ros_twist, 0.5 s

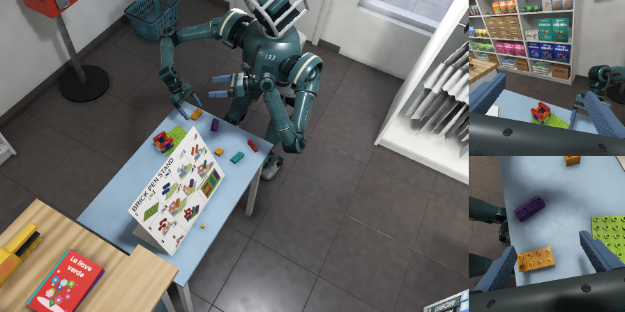R 427 -118 72, -10 63 -77, 99 15 0, 89. L 446 32 363, 63 -75 -20, -77 -56 -31, 110. Base. Camera 1188 724 1447, -43 -33 -84, -66 75 5

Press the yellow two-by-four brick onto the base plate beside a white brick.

right_twist: {linear: {x: -0.049, y: -0.013, z: -0.012}, angular: {x: -0.04, y: -0.02, z: 0.05}}
right_gripper: {position: 0.089}
left_twist: {linear: {x: 0.000, y: 0.000, z: 0.000}, angular: {x: 0.00, y: 0.00, z: 0.00}}
left_gripper: {position: 0.110}
cmd_vel: {linear: {x: 0.000, y: 0.000}, angular: {z: 0.000}}
